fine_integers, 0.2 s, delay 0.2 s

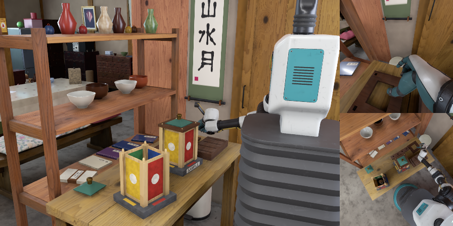R 456 -609 51, 63 -11 -77, -18 -98 0, 48, tips 15 3 124, 15 90 125, 7 43 74, -10 40 66, -22 39 60. Base. Camera 85 1040 640, 29 -92 -27, -95 -31 1
45646,-60903,5101,28875,-2564,10481,4830,1472,346,12443,1493,9021,12542,652,4332,7387,-983,4023,6605,-2153,3911,5971,0,0,0

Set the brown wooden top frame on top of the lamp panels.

45715,-61103,4984,28764,-2703,10516,4835,1474,355,12445,1497,9036,12541,653,4333,7397,-992,4042,6576,-2086,3905,5909,-4,2,1
